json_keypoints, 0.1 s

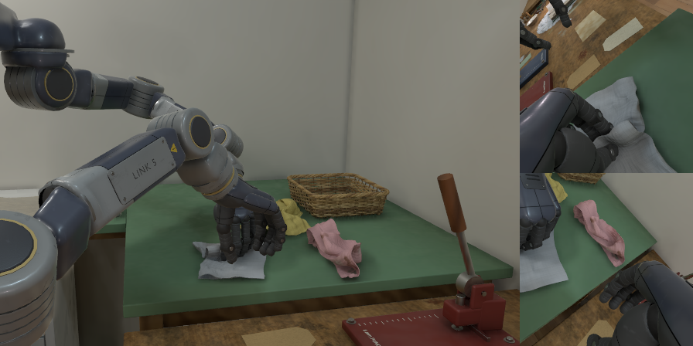R 481 -34 98, 4 10 -99, 79 60 9, 40, tips 15 19 125, 21 74 126, 4 74 126, -13 75 121, -27 77 110. L 445 157 16, 0 -2 -100, -21 98 -2, 0, tips 15 -40 122, 22 -53 126, 4 -52 125, -13 -47 122, -28 -49 109. Base. Camera 471 -773 385, 4 98 -21, 100 -4 2
{"right": {"points": [476.3, -46.1, 217.4, 456.9, -52.5, 95.4, 504.4, -16.5, 100.6], "thumb": [14.9, 19.3, 124.5], "index": [21.0, 74.0, 125.6], "middle": [4.0, 74.2, 125.9], "ring": [-12.5, 74.8, 121.3], "little": [-27.3, 76.6, 109.6]}, "left": {"points": [445.0, 159.3, 135.8, 443.2, 166.5, 15.6, 447.5, 147.0, 16.0], "thumb": [15.4, -40.4, 122.0], "index": [21.9, -52.7, 125.7], "middle": [3.8, -51.9, 124.8], "ring": [-12.8, -47.4, 121.8], "little": [-27.8, -48.6, 108.7]}, "base": [0.0, 0.0, 0.000]}

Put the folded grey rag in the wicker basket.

{"right": {"points": [476.6, -45.9, 217.3, 457.1, -52.3, 95.4, 504.8, -16.2, 100.6], "thumb": [15.0, 19.1, 124.5], "index": [21.0, 74.1, 125.6], "middle": [4.0, 74.3, 125.9], "little": [-27.2, 76.8, 109.6]}, "left": {"points": [444.2, 159.5, 144.1, 442.4, 167.1, 23.9, 446.6, 147.5, 24.3], "thumb": [20.4, -72.4, 105.0], "index": [19.0, -29.9, 115.5], "middle": [4.8, -39.9, 119.8], "ring": [-12.7, -47.1, 121.7], "little": [-27.9, -48.7, 108.7]}, "base": [0.0, -0.1, 0.000]}
